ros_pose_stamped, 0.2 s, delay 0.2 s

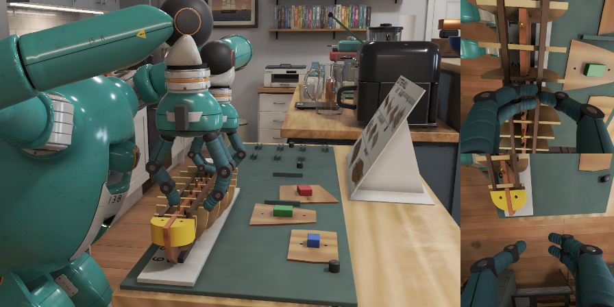R 435 -466 166, 2 1 -100, 100 0 2, 34, tips 0 -26 145, 12 25 146, -12 25 147. L 404 -124 105, 0 -5 -100, 100 1 0, 1, tips 0 11 130, 12 -7 131, -12 -7 131. Base. Camera 597 -1119 384, -16 96 -23, 99 16 0
right_pose: {position: {x: 0.4353, y: -0.4663, z: 0.1663}, orientation: {x: 0.707, y: 0.707, z: 0.008, w: 0.004}}
right_gripper: {position: 0.0344}
right_thumb: {thumb_x: 0.0000, thumb_y: -0.0261, thumb_z: 0.1450}
right_index: {index_x: 0.0115, index_y: 0.0255, index_z: 0.1464}
right_middle: {middle_x: -0.0115, middle_y: 0.0253, middle_z: 0.1470}
left_pose: {position: {x: 0.4036, y: -0.1235, z: 0.1048}, orientation: {x: 0.705, y: 0.709, z: -0.018, w: 0.017}}
left_gripper: {position: 0.0013}
left_thumb: {thumb_x: 0.0000, thumb_y: 0.0110, thumb_z: 0.1297}
left_index: {index_x: 0.0115, index_y: -0.0074, index_z: 0.1306}
left_middle: {middle_x: -0.0115, middle_y: -0.0074, middle_z: 0.1312}
base: {forward: 0.0000, left: 0.0000, turn_left: 0.000}

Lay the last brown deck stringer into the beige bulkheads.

right_gripper: {position: 0.0342}
right_thumb: {thumb_x: 0.0000, thumb_y: -0.0263, thumb_z: 0.1450}
right_index: {index_x: 0.0115, index_y: 0.0261, index_z: 0.1464}
right_middle: {middle_x: -0.0115, middle_y: 0.0252, middle_z: 0.1471}
left_pose: {position: {x: 0.4042, y: -0.1229, z: 0.1002}, orientation: {x: 0.704, y: 0.709, z: -0.021, w: 0.022}}
left_gripper: {position: 0.0000}
left_thumb: {thumb_x: 0.0000, thumb_y: 0.0073, thumb_z: 0.1274}
left_index: {index_x: 0.0115, index_y: -0.0048, index_z: 0.1295}
left_middle: {middle_x: -0.0115, middle_y: -0.0060, middle_z: 0.1299}
